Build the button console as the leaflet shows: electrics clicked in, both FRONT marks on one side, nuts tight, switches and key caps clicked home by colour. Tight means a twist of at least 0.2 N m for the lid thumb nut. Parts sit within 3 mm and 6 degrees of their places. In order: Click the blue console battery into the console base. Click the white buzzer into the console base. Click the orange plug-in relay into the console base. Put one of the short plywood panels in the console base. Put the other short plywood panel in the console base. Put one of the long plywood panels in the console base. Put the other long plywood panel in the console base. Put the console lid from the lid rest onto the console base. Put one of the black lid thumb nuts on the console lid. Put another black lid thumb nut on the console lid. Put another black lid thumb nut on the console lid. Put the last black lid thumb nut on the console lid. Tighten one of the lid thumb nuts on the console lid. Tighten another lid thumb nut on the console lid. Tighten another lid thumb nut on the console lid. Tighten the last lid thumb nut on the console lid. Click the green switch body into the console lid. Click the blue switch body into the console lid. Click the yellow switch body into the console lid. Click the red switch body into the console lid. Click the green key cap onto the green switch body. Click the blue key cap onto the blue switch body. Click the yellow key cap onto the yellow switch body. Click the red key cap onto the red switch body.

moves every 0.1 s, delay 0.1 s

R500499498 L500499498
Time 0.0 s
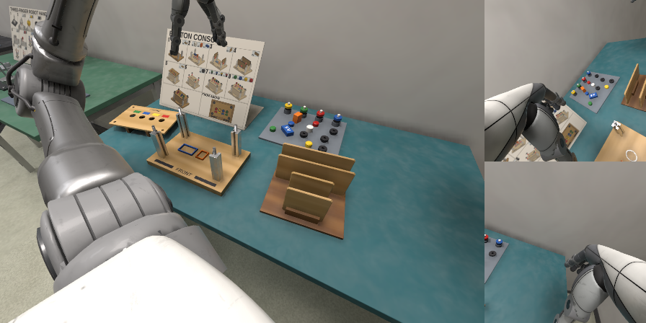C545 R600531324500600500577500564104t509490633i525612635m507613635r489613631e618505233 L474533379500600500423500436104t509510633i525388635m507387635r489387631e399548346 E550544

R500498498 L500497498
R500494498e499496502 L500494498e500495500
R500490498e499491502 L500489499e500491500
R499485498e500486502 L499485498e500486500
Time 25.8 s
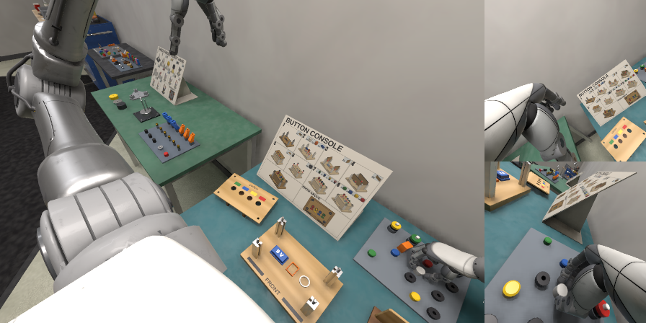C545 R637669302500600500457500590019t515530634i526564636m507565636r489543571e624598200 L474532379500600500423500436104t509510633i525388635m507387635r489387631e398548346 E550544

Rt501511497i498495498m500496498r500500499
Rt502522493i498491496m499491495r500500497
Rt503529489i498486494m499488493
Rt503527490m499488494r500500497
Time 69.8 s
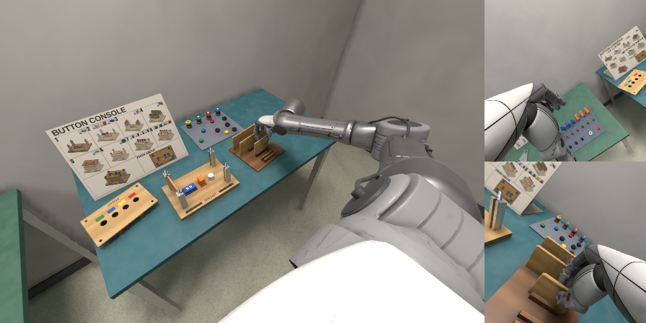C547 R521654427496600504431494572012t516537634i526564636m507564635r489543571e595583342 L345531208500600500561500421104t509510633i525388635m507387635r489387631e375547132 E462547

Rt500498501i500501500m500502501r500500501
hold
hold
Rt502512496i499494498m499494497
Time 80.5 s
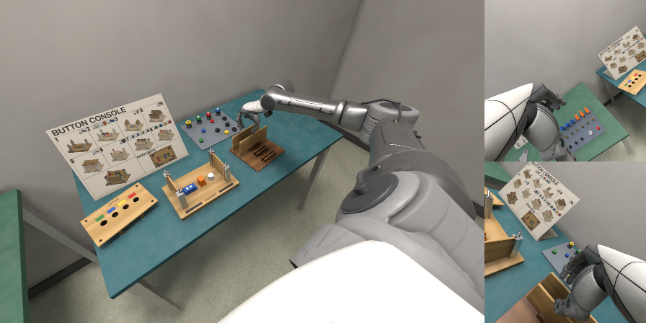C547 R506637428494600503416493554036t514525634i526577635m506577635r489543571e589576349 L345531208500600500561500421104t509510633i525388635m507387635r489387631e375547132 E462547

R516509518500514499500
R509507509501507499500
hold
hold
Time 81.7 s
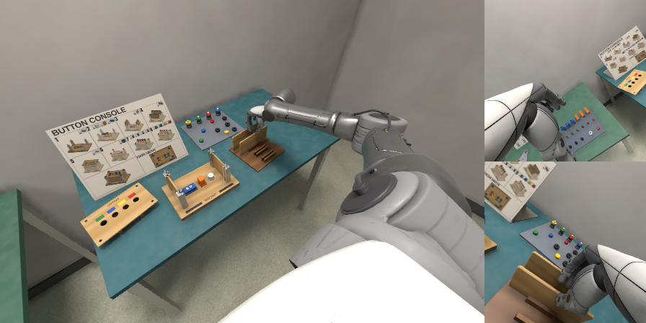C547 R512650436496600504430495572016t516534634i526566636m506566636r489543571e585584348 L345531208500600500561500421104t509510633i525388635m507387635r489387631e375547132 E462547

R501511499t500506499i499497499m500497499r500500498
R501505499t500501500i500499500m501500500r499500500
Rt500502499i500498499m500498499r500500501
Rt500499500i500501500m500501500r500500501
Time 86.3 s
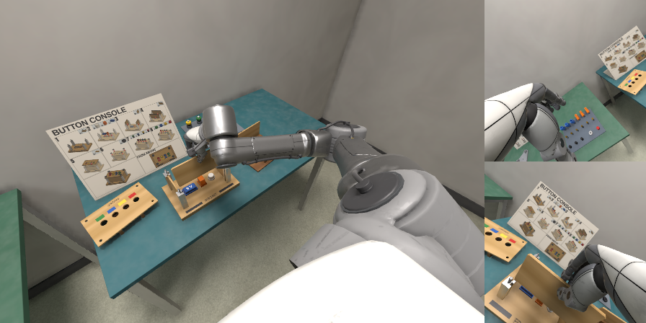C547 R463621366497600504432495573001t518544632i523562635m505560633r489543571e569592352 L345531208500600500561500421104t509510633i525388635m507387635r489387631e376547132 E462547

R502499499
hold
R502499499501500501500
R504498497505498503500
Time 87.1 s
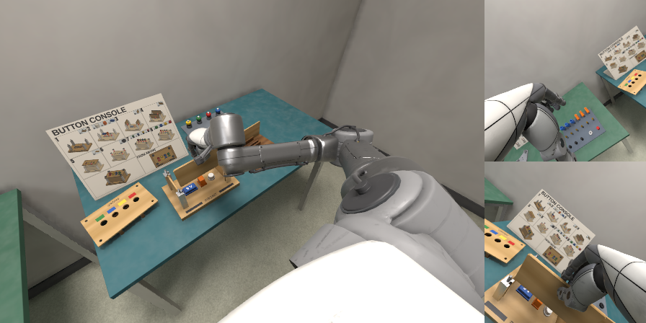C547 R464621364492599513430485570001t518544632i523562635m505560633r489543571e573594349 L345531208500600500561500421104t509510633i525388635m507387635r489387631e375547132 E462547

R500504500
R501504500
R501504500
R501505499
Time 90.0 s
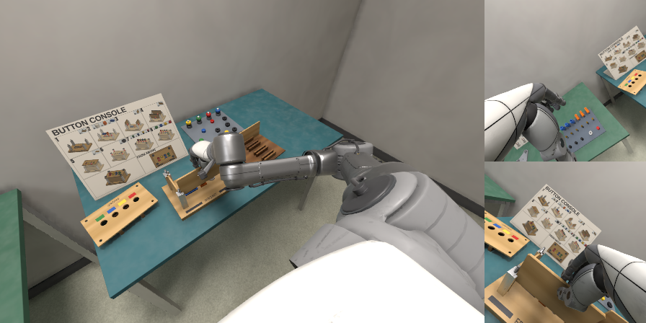C547 R463633364489599513430483569001t518544632i523562635m505560633r489543571e575601344 L345531208500600500561500421104t509510633i525388635m507387635r489387631e375547132 E462547

R504504502499500502500
R506511503498500504500e511500494
R505521502
R503529500
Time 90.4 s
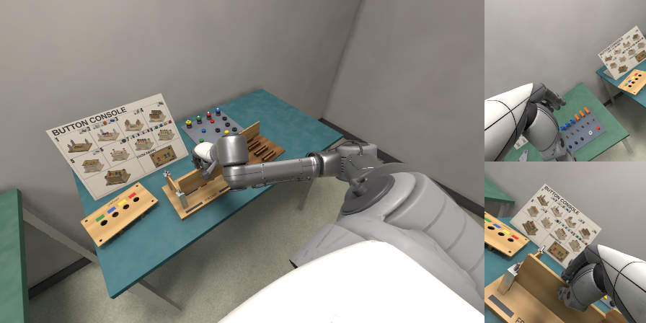C547 R464638365486598511430482570001t518544632i523562635m505560633r489543571e578602342 L345531208500600500561500421104t509510633i525388635m507387635r489387631e375547132 E462547

R502532500
R502531500
R502523500
R502513500
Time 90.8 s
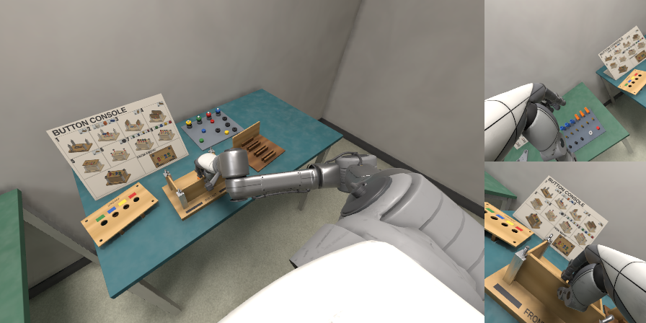C547 R464649365486598511430483570001t518544632i523562635m505560633r489543571e578607338 L345532208500600500561500421104t509510633i525388635m507387635r489387631e376547132 E462547

R501504500
hold
R502500500
hold
Rt502510496i500495498m500496498
Rt501503499i500498499m500499499
R501499500t500499500i499500500m500501500
Ri499500500
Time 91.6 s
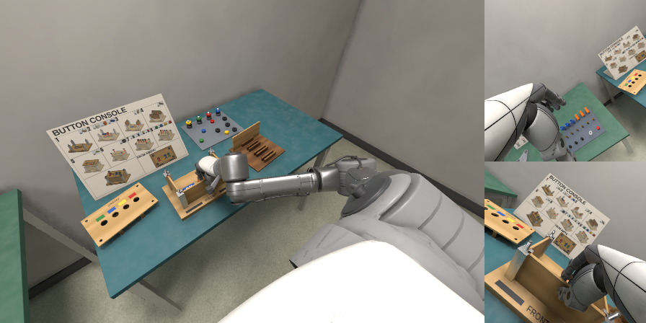C547 R464651365486598511431482570003t518543632i524563635m505562633r489543571e578609336 L345532208500600500561500421104t509510633i525388635m507387635r489387631e375547132 E462547

Rt500499500i500501500
Rt500499500m500501500
R502497500t500497500i500503500m500503500
R502489500t498490501i500507500m500508501
R502480502t498486501i501510500m501512501
R505471509499500500500t498487501i502510500m502511501
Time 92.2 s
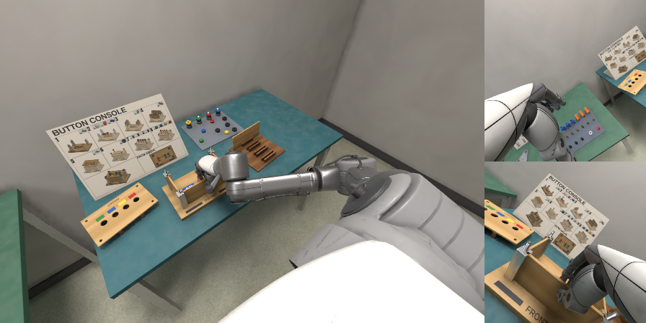C547 R464650365486598512431482570011t517539632i523567635m505565634r489543571e578609337 L345532208500600500561500421104t509510633i525388635m507387635r489387631e375547132 E462547

R510467520t498491501m502507501e508469519
R519471537499500499500
R527480551499500498500
R530488558498500498500
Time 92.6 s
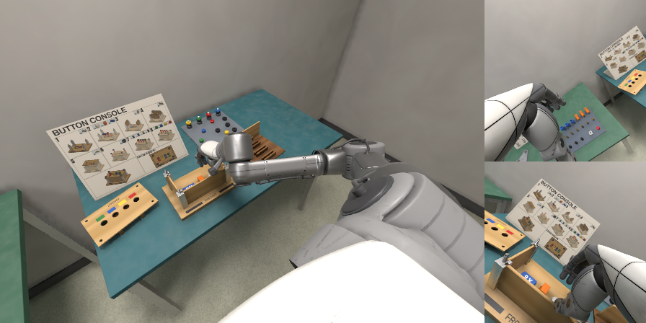C547 R470637376487599510430484570036t514525634i525577635m507577635r489543571e584593345 L345532208500600500561500421104t509510633i525388635m507387635r489387631e376547132 E462547

R530493559498500498500
R531496560499501498500
R531497560499501498500
R531498560499501498500
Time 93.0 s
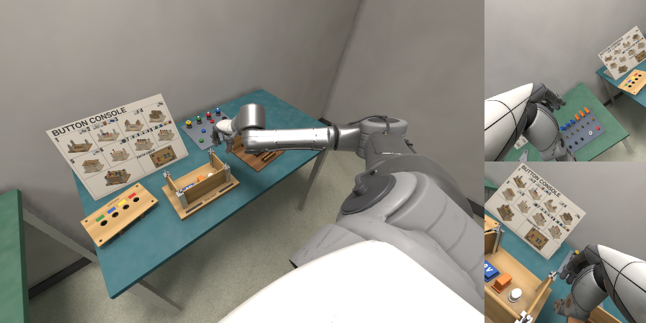C547 R482635401491599507430488570036t514524634i525577635m507577635r489543571e588580348 L345531208500600500561500421104t509510633i525388635m507387635r489387631e375547132 E462547

R531499560499501498500
R530501559499501498500
R530502558499501497500
R527505553
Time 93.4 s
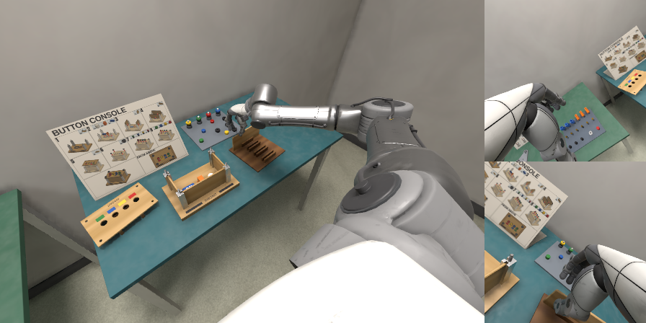C547 R493635423493600505430492571036t514524634i525577635m507577635r489543571e586574352 L345531208500600500561500421104t509510633i525388635m507387635r489387631e375547132 E462547

R523507545
R517511532500500498500
R511513520
R505509509
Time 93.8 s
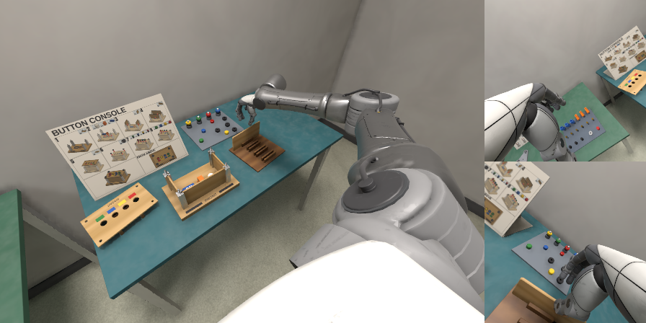C547 R503638443495600503430494571036t514524634i525577635m507577635r489543571e578572356 L345531208500600500561500421104t509510633i525388635m507387635r489387631e375547132 E462547

hold
R501500499501501500500
R501500498
hold
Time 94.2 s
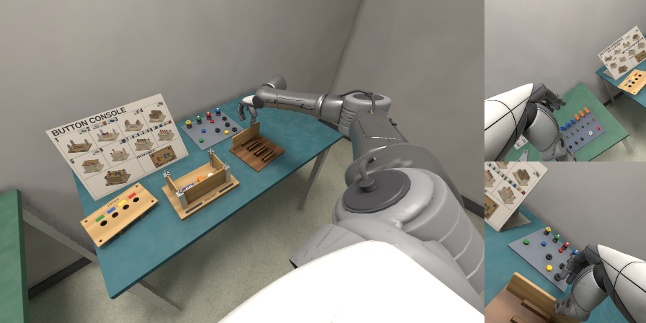C547 R504641445496600504431494572036t514524634i525577635m507577635r489543571e576574356 L345531208500600500561500421104t509510633i525388635m507387635r489387631e375547132 E462547

R500500499t500502500m500499500
R500504499t501506500i500496500m500495500
R500508499t501509500i500493500m500492500
R500514499t502510500i500490500m500490500
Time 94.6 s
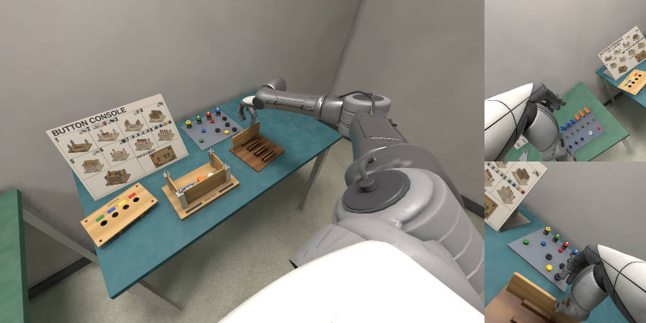C547 R504642445496600504431494572030t515528634i525575635m507574635r489543571e575575356 L345531208500600500561500421104t509510633i525388635m507387635r489387631e375547132 E462547

R500519499t501504500i500491500m500495500e492508501
R499522498500499500500t500503500i500496500m500496500
R500520499t500500499i500501500m500499500
R501517499t500505499i500499500m500497499r500500499
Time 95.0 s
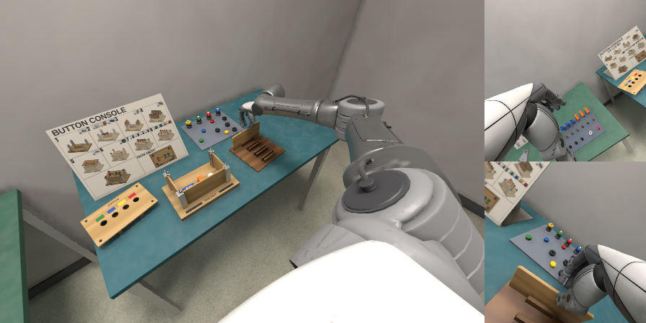C547 R504649445496600504430495572015t516535634i525566635m507566635r489543571e573577356 L345531208500600500561500421104t509510633i525388635m507387635r489387631e375547132 E462547

R501511499t500501500m500499500r501500500
R501505499t500502500i500499500m500498500r500500499
Rt500498501m500500501r500500501
Rt500501500i500499500m500499500
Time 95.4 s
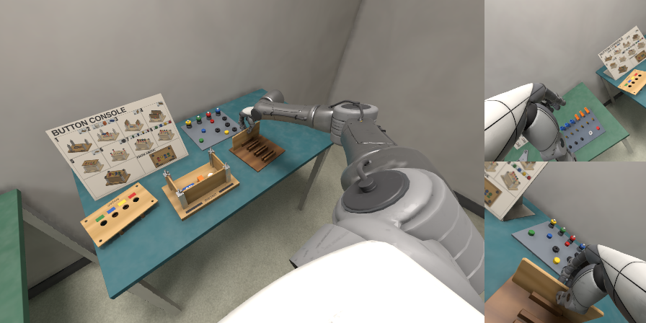C547 R504655445496600504430495571011t516537634i525565635m507564635r490543571e571580356 L345531208500600500561500421104t509510633i525388635m507387635r489387631e375547132 E462547

Rt500506498i500497499m500497498r500500499
Rt500501500i500501500m500500499r499500500
Rt500498501i500500501m500502501r499500500
Ri500502501m500502501r500500501
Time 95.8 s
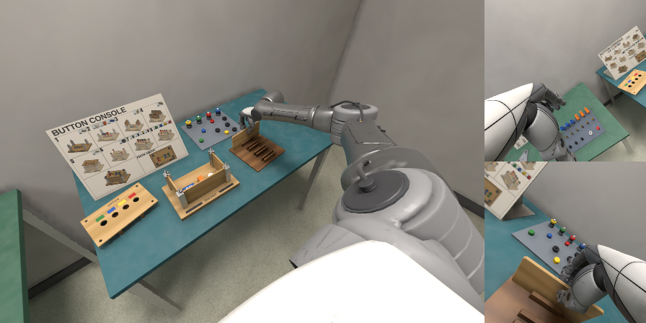C547 R504655445496600504430495571008t517539633i525565635m507563634r489543571e571580356 L345531208500600500561500421104t509510633i525388635m507387635r489387631e375547132 E462547

Ri500499500m500501501
R500498499
R500498498
hold
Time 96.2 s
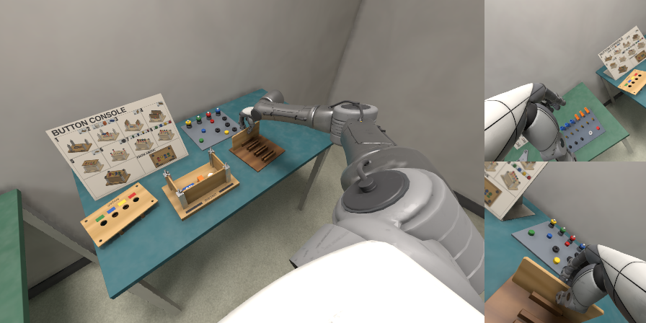C547 R504654445496600504430494571012t516536634i525564635m507565636r489543571e571580356 L345531208500600500561500421104t509510633i525388635m507387635r489387631e375547132 E462547

hold
hold
Rt503514496i499494498m499494497
Rt503515495
R500499499t503515495i498494498m499494497
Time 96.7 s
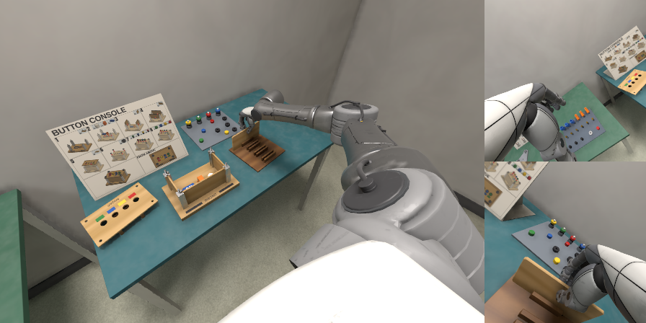C547 R504654445496600504430495571003t517542633i525562634m506562634r489543571e572580356 L345531208500600500561500421104t509510633i525388635m507387635r489387631e375547132 E462547

Rt503514494i498494498m499494497
Rt503514494
hold
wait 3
R501489499
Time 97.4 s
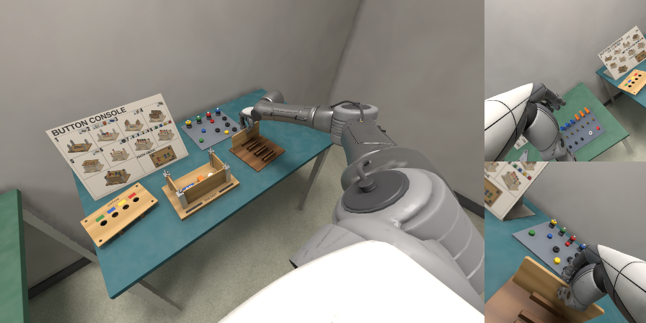C547 R504654445496600504430495571001t518544632i524562634m505562634r489543571e572580356 L345531208500600500561500421104t509510633i525388635m507387635r489387631e375547132 E462547

R501477499
R501463499
R500453499
R499443498
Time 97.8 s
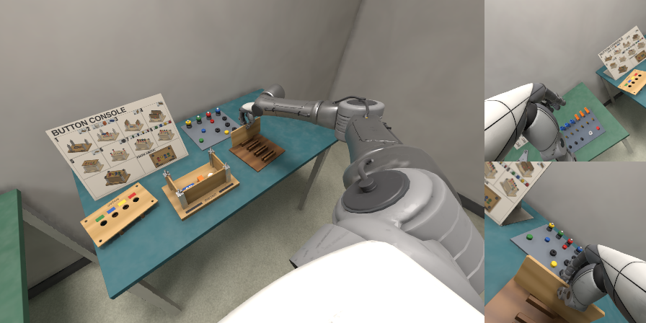C547 R504644445496600504430494571001t518545632i524563635m505561633r489543572e576573356 L345531208500600500561500421104t509510633i525388635m507387635r489387631e375547132 E462547

R495439493
R482445481
R470457468e505481501
R460472458500501500500e500490502
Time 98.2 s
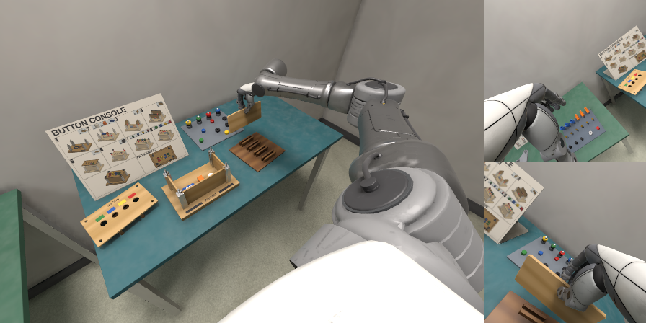C547 R500623441496600504430494572001t518545632i524563635m505561633r489543572e579565357 L345531208500600500561500421104t509510633i525388635m507387635r489387631e375547132 E462547

R455483454
R453492452
R453496452499500500500
R453499451
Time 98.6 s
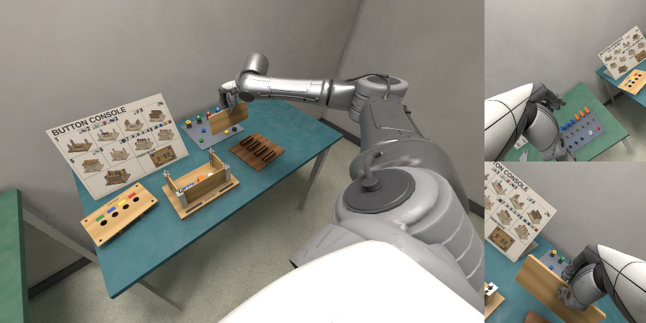C547 R480614421496600505431494572001t518545632i524563635m505561633r489543572e577565358 L345531208500600500561500421104t509510633i525388635m507387635r489387631e375547132 E462547

R454500451499500500500
R454501452
R455503453500501500500
R459505457e464516505
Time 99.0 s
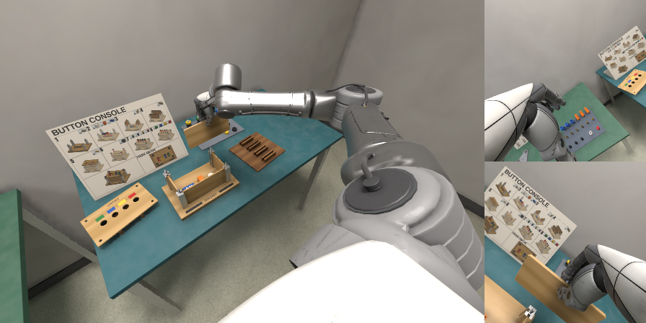C547 R463615404497600504432494573001t518545632i524563635m505561633r489543572e568571360 L345531208500600500561500421104t509510633i525388635m507387635r489387631e375547132 E462547

R465508463
R475511474
R485513483
R494509492
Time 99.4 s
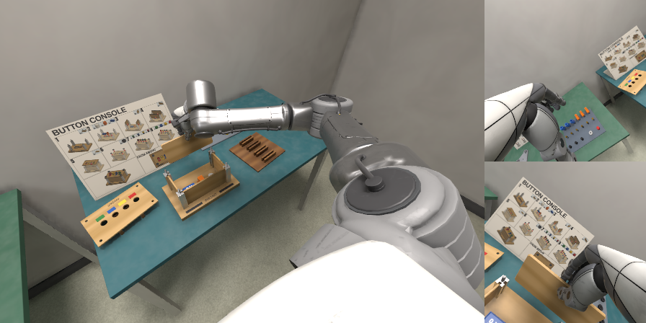C547 R448618389497600505432494573001t518545632i524563635m505561633r489543572e556578361 L346532208500600500561500421104t509510633i525388635m507387635r489387631e376547132 E462547

R499503497
hold
hold
hold
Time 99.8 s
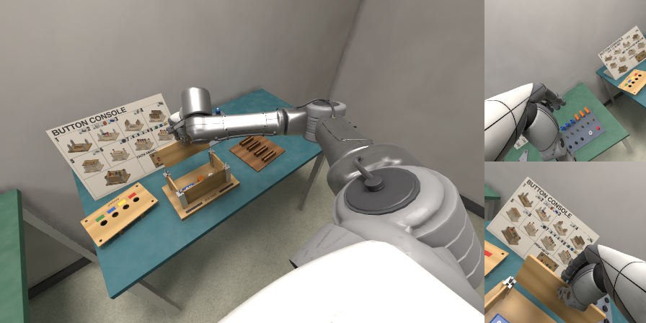C547 R445621386497600505432494573001t518545632i524563635m505561633r489543572e554580361 L346531208500600500561500421104t509510633i525388635m507387635r489387631e376547132 E462547

hold
R502499500
R503499501
hold
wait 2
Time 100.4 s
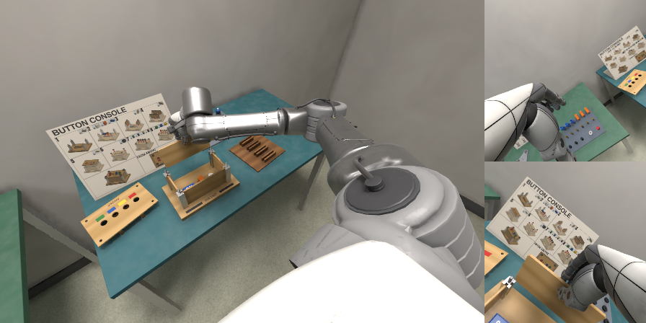C547 R446621387497600505432494573001t518545632i524563635m505561633r489543572e554580360 L345531208500600500561500421104t509510633i525388635m507387635r489387631e376547132 E462547

R504499497504498504500
R506500495508496507500
R506502495507496506500
R504503497
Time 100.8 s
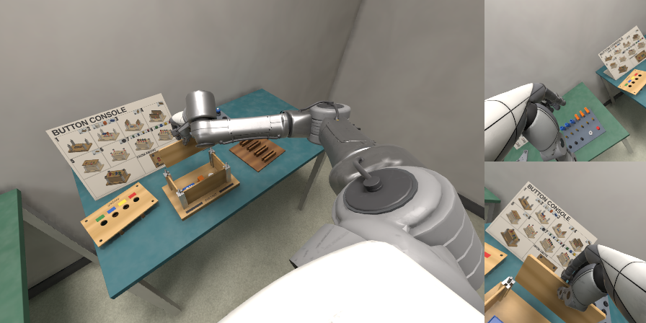C547 R447621386492599510431487571001t518545632i524563635m505561633r489543572e558582359 L346532208500600500561500421104t509510633i525388635m507387635r489387631e376547132 E462547

R501504499
R500506500
R500506499
R500505498
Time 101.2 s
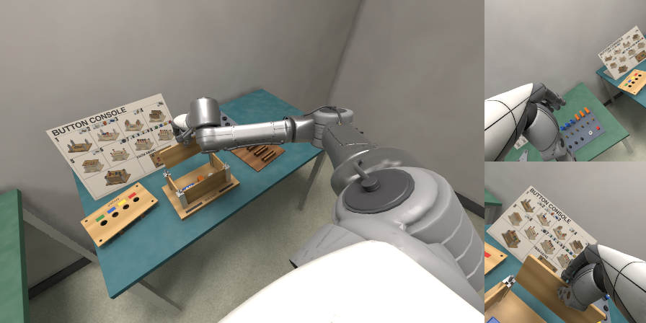C547 R447623386489599512430484569001t518545632i524563635m505561633r489543572e559585358 L345531208500600500561500421104t509510633i525388635m507387635r489387631e376547132 E462547

R500504498
R501505499
R502505500
R503505501
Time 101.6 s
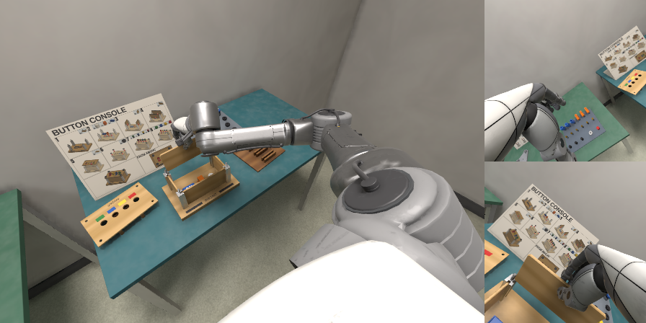C547 R446625385489599512430484569001t518545632i524563635m505561633r489543572e559586357 L345531208500600500561500421104t509510633i525388635m507387635r489387631e376547132 E462547

hold
hold
hold
R502499500
R502500501501499501500
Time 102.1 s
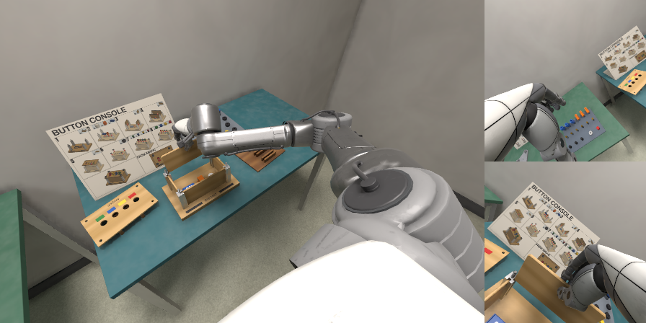C547 R447627385489599512430484569001t518545632i524563635m505561633r489543572e559587357 L345531208500600500561500421104t509510633i525388635m507387635r489387631e376547132 E462547

R502502501501499502500
R502504500
R501504499
R500504498
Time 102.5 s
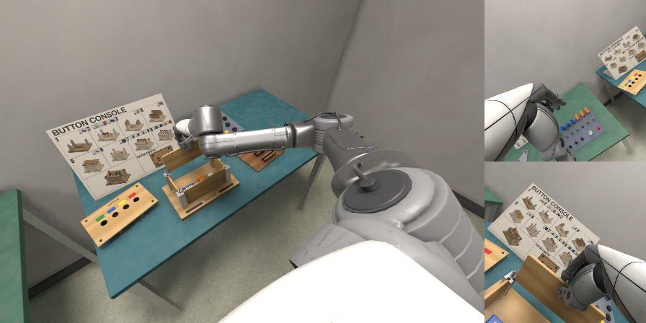C547 R447628386488598513429482569001t518545632i524563635m505561633r489543572e560588356 L345531208500600500561500421104t509510633i525388635m507387635r489387631e376547132 E462547

R500504498
R500505499
R501505500
R501505500
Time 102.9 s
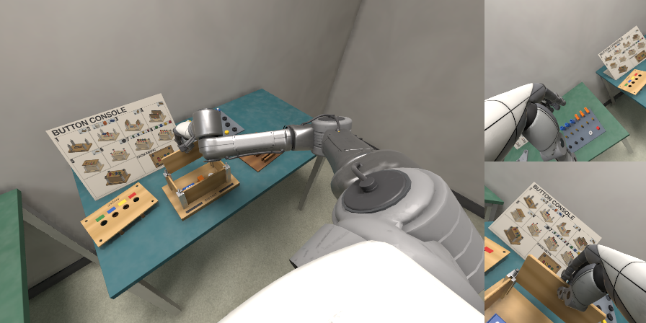C547 R446631385488598513429482569001t518545632i524563635m505561633r489543572e560590356 L345531208500600500561500421104t509510633i525388635m507387635r489387631e376547132 E462547

R502505500
R502504500
R502502499
R501501499
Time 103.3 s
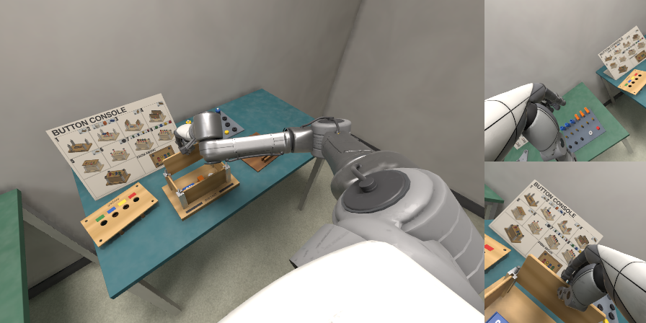C547 R446633386488598513429482569001t518545632i524563635m505561633r489543572e560591355 L345531208500600500561500421104t509510633i525388635m507387635r489387631e376547132 E462547

hold
R501499500
hold
R502500500
R504505501498500502500
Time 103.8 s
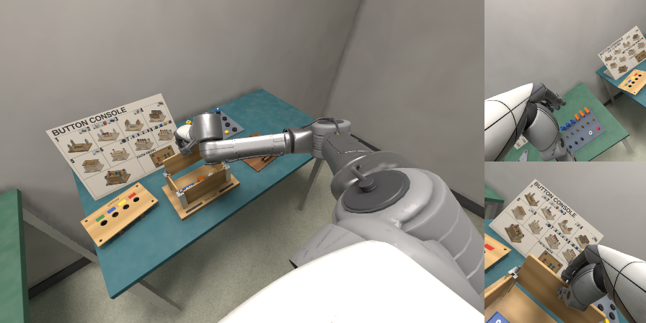C547 R446633386488598513429482569001t518545632i524563635m505561633r489543572e560591355 L345531208500600500561500421104t509510633i525388635m507387635r489387631e376547132 E462547

R505512502497500503500
R504522502e503510494
R502530501e499514493
R501532500500500501500e498517491
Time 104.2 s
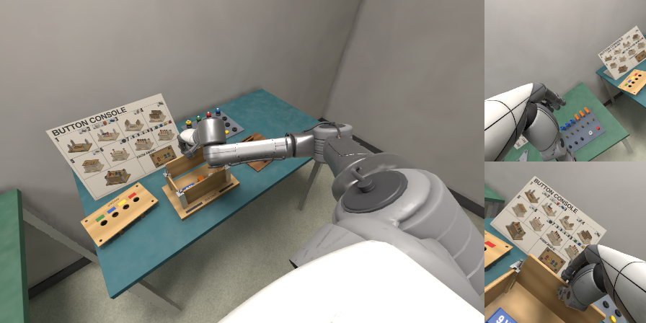C547 R447642386485598510430482569001t518545632i524563635m505561633r489543572e561595353 L345531208500600500561500421104t509510633i525388635m507387635r489387631e375547132 E462547

R502529500e498516491
R502521500
R502511500
R502504500
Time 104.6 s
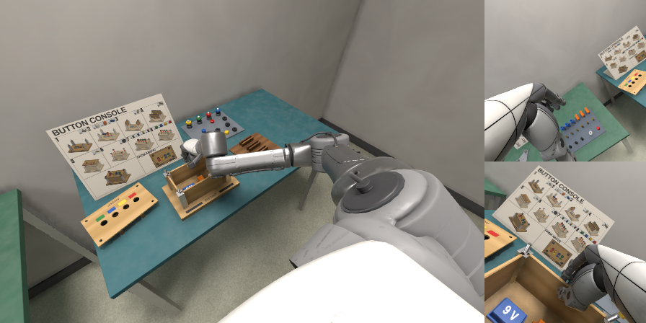C547 R447651386485598510430482569001t518545632i524563635m505561633r489543572e561599350 L345531208500600500561500421104t509510633i525388635m507387635r489387631e376547132 E462547

hold
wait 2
Ri499494498
Rt501503499i500504501m500500499r500499502
Rt497483504i501524504m500515503r500497517
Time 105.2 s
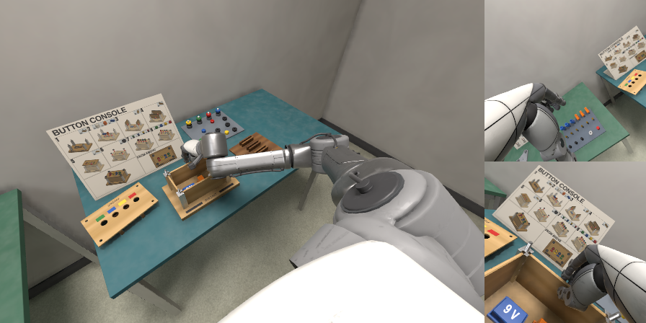C547 R447651386485598510430482569001t518545632i523563635m505561633r489543572e561600350 L345532208500600500561500421104t509510633i525388635m507387635r489387631e376547132 E462547

Rt494465505i501537503m501530505r498518547
Rt492450501i501535500m502544502r497554556
Rt494462498i500526496m502533500r499568538
Ri500514496r498564520
